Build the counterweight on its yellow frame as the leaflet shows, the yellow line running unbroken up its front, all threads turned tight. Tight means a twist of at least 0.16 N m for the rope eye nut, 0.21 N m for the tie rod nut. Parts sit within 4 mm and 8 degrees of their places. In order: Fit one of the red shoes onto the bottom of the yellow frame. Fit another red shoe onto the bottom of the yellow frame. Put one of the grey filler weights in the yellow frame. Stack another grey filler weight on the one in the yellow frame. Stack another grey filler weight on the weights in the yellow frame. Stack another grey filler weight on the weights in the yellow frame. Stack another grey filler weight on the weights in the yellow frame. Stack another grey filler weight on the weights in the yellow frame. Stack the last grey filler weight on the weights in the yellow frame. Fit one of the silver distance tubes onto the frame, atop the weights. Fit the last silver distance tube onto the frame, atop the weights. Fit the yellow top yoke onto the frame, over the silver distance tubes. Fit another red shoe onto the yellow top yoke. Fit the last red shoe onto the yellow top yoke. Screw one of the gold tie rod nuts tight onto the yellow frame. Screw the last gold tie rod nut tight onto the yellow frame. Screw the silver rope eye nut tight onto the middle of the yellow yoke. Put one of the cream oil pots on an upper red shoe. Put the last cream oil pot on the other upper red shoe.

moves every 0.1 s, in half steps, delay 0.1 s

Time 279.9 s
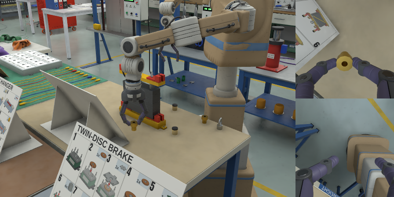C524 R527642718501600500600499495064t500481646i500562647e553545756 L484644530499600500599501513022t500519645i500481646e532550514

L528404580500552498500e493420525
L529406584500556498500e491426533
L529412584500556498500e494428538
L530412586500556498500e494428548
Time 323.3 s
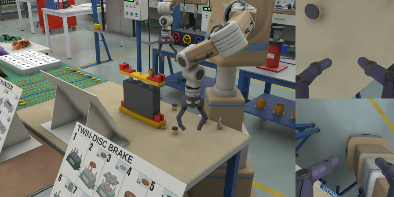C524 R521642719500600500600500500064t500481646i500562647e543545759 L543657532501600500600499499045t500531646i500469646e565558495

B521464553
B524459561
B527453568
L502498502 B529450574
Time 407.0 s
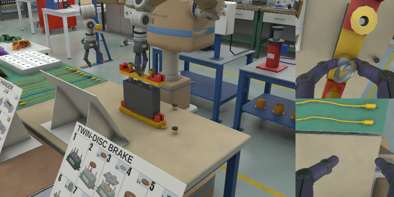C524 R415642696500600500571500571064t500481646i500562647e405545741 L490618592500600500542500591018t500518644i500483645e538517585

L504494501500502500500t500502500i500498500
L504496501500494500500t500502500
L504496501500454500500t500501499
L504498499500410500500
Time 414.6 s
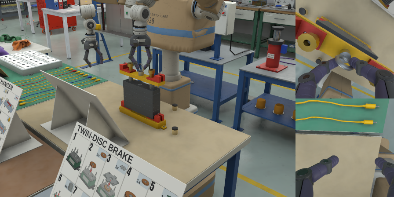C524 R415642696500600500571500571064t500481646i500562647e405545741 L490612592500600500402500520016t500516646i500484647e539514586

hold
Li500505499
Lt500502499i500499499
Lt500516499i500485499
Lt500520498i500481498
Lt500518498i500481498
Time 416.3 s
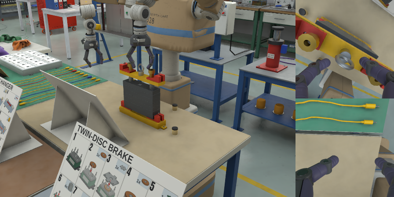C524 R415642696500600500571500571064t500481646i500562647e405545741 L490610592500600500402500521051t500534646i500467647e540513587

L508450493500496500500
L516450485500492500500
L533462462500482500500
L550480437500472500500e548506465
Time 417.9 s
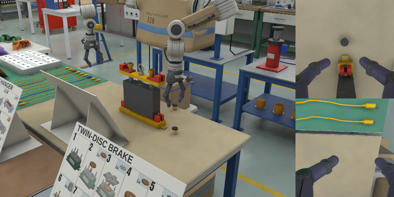C524 R416642696500600500571500571064t500481646i500562647e405545741 L527645555500600501430501429050t500534646i500467647e572546562

L506584499498500502500
L502560500
L499532504
hold
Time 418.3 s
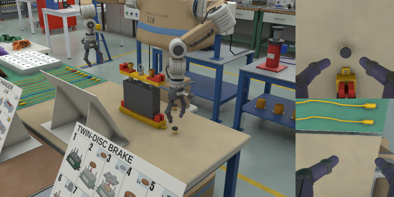C524 R416642696500600500571500571064t500481646i500562647e405545741 L528659554500600500430500429050t500534646i500467647e570555562

L502498502
hold
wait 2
L500496502
L498496502
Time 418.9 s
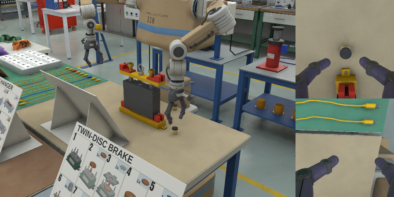C524 R416642696500600500571500571064t500481646i500562647e405545741 L528659555500600500430500429050t500534646i500467647e570555562

hold
hold
hold
L502522502t500495500i500505500
L502544502
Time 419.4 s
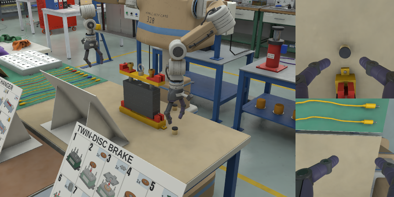C524 R416642696500600500571500571064t500481646i500562647e405545741 L527659554500600500430500429050t500534646i500467647e569556562

L502552500t500497500
L500542500t500488497i500518495e485538505
L502534502t500499500i500501500e491534504
L502524502i500497501e495524503
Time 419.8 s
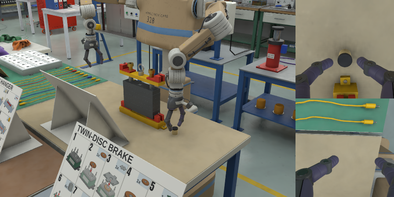C524 R416642696500600500571500571064t500481646i500562647e405545741 L527670554500600500430500429029t500524645i500479645e567563563

L502512502
hold
L502498502
Lt500501500
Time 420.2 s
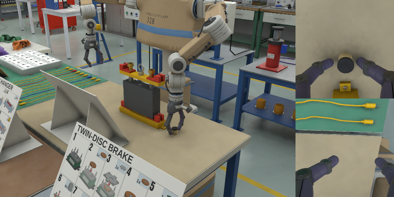C524 R416642696500600500571500571064t500481646i500562647e405545741 L527673555500600500430500429040t500528646i500472647e567565563

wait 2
Lt500496500i500505500
hold
Lt500496500i500505500
Lt500496500i500505500
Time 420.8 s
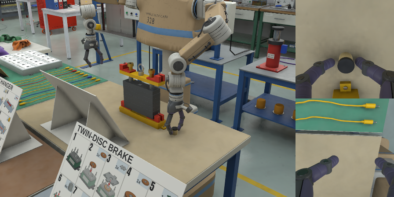C524 R416642696500600500571500571064t500481646i500562647e405545741 L527673555500600500430500429032t500525646i500476647e567565563

Lt500496500i500505500
Lt500496500i500505500
Lt500496500i500505500
Lt500496500i500505500
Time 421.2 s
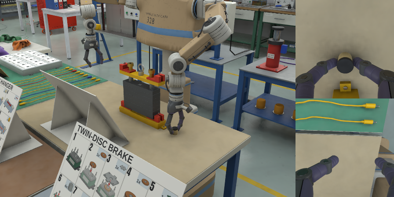C524 R416642696500600500571500571064t500481646i500562647e405545741 L527673555500600500430500429023t500521646i500481647e567565563

Lt500497499i500506498
Lt500491497i500515494
Lt500485494i500523489
Lt500484493i500523489
Lt500483494i500523490
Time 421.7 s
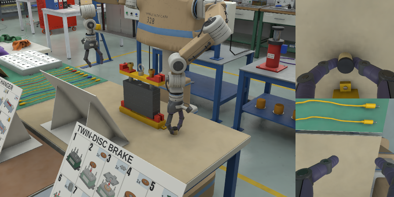C524 R416642696500600500571500571064t500481646i500562647e405545741 L527673555500600500430500429020t500520646i500483646e567565563

Lt500484494
hold
hold
L502478502
L502454502
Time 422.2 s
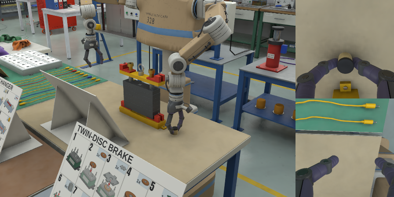C524 R416642696500600500571500571064t500481646i500562647e405545741 L527672555500600500430500429020t500519646i500483646e567564563

L499424504e509452496
L497402505
L494388509500508500500
L495388513500516498500
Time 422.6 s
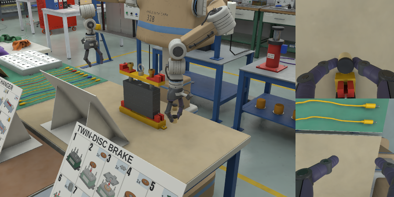C524 R416642696500600500571499571064t500481646i500562647e405544740 L526653556499600500428499430020t500519646i500483646e572553562

L495384513502524498500
L493384513502532498500
L490384516500538498500e496432511
L488386520500540498500e492424517
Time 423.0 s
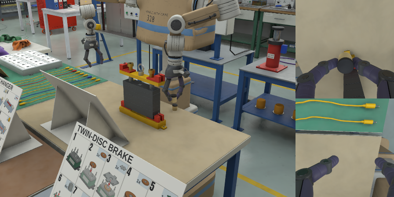C524 R416642696500600500571500571064t500481646i500562647e405544741 L524629558499600500415499447020t500519646i500483646e575539563

L480386528500538498500e480416524
L470394536502534498500e469416530
L460412545502526498500e456430532
L452432551502518498500e450442532
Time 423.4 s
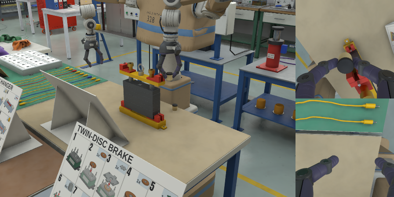C524 R416642696500600500571500571064t500481646i500562647e405544741 L518608565499600500405499469020t500519646i500483646e571523569

L453456547e449456530
L463478537e457476521
L481498522500502500500
L494510511
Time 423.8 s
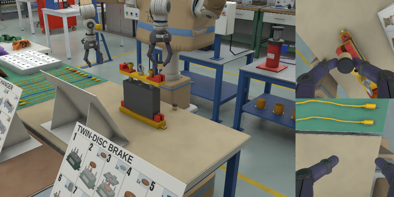C524 R415642696500600500571500571064t500481646i500562647e405545741 L510602573500600500404500473020t500519646i500483646e563516573

L501510504
hold
hold
hold
hold
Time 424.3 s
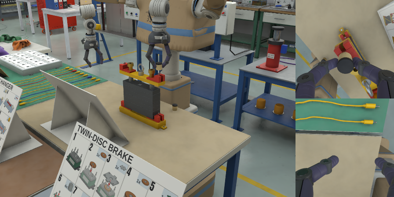C524 R416642696500600500571500571064t500481646i500562647e405545741 L510604573500600500404500474020t500519646i500483646e562517573

hold
L504498499
hold
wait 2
L502504500
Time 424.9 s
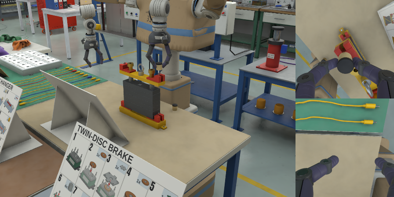C524 R416642696500600500571500571064t500481646i500562647e405545741 L510604573500600500404500474020t500519646i500483646e562517573

L502510500
L502514500
L502514500
L502514502
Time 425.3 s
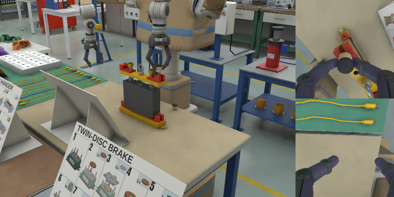C524 R416642696500600500571500571064t500481646i500562647e405545741 L510607573500600500404500474020t500519646i500483646e562518572

L503512503
L504512501500500502500
L504512501
L504506501500500502500
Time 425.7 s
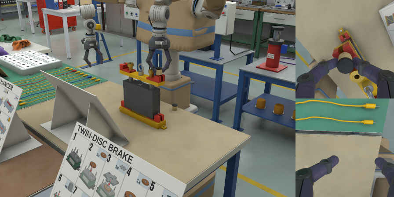C524 R416642696500600500571500571064t500481646i500562647e405545741 L510610573499600500404499474020t500519646i500483646e562521571

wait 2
L502500502t500487495i500517493
Lt500496498i500506498
Lt500501500i500499500
Lt500503500i500497500
Lt500505500i500496500
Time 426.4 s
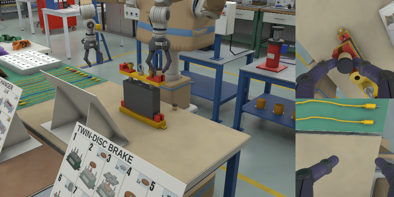C524 R416642696500600500571500571064t500481646i500562647e405545741 L510610573499600500404499474024t500521646i500481646e562521571

Lt500510500i500489500
Lt500507500i500491500
Lt500503500i500494500
hold
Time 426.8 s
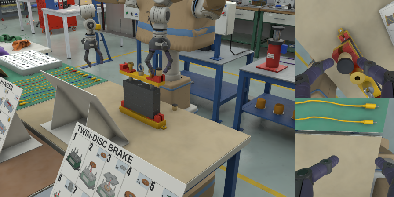C524 R416642696500600500571500571064t500481646i500562647e405545741 L510611573499600500404499474041t500529646i500472646e562521571

hold
L504494501
L504476501
L503456503
L506448510
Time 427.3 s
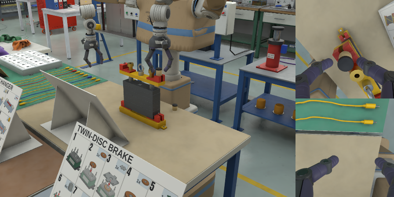C524 R416642696500600500571500571064t500481646i500562647e405545741 L510606573499600500404499474041t500529646i500472646e563519572

L511456523
L520478547
L528504569
L532538580e495510495
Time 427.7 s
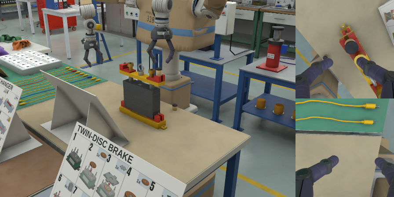C524 R416642696500600500571500571064t500481646i500562647e405545741 L513602582499600499404498474041t500529646i500472646e566516573

L534566581e479522491
L533586575
L532598568502500498500
L532602562
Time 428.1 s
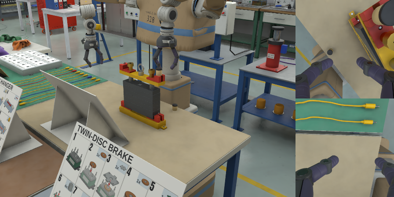C524 R416642696500600500571500571064t500481646i500562647e405544741 L520619597500600499404499474041t500529646i500471646e559523571

L532606558
L534604552
L535602548e444588502
L537600547
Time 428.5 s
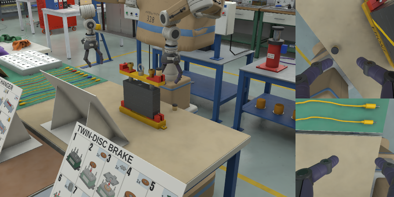C524 R416642696500600500571500571064t500481646i500562647e405545741 L526642609500600500404500474041t500529646i500471646e546541570

L534590542
L526572530e487588505
L517554518e504572499
L509528506e510542500
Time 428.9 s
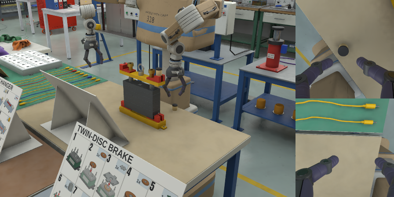C524 R415642696500600500571500571064t500481646i500562647e405545741 L531658615500600500404500474041t500529646i500471646e541559571

L506508501e509516498
hold
hold
L500520500
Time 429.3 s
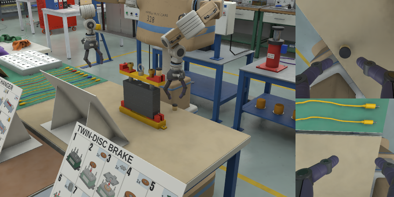C524 R416642696500600500571500571064t500481646i500562647e405544741 L532659615500600500404500474041t500529646i500471646e542561571

L500544500
L502550498e520552500
L504544499500500500500e525550499
L504534501e520538500
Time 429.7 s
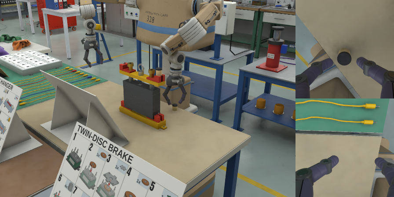C524 R416642696500600500571500571064t500481646i500562647e405545741 L532669615500600500404500474041t500529646i500471646e545571571

L502526500
L502512500
hold
hold
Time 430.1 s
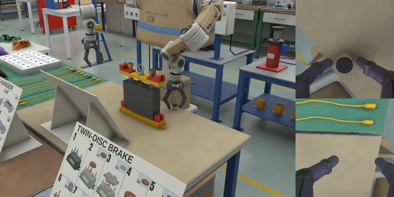C524 R416642696500600500571500571064t500481646i500562647e405544741 L532673615500600500404500474041t500529646i500471646e547574572

Lt500496500i500505500
hold
Lt500496500
Lt500496500i500505500
Lt500496500
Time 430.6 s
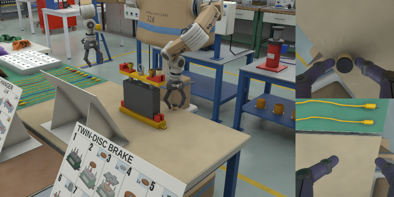C524 R416642696500600500571500571064t500481646i500562647e405544741 L532673615500600500404500474032t500524646i500476646e547574571

Lt500496500i500504500
Lt500496500i500505500
Lt500496500
Lt500501500i500501500
Lt500495498i500509497
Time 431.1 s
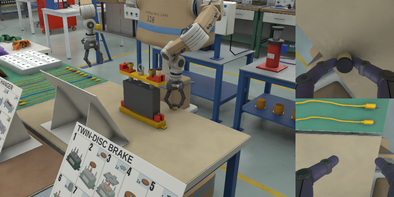C524 R416642696500600500571500571064t500481646i500562647e405544741 L532673615500600500404500474022t500520645i500482646e547574571

Lt500489496i500518493
Lt500484494i500523490
hold
Lt500484494i500522491
Li500523490
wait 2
L502476500
L500452502
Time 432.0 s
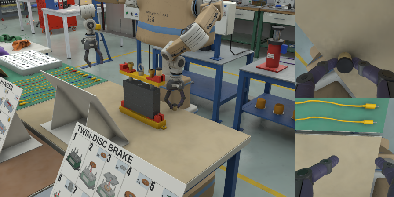C524 R416642696500600500571500571064t500481646i500562647e405544741 L532672615500600500404500474020t500519645i500482646e546573571

L487426501
L472408504
L456398507
L445398509
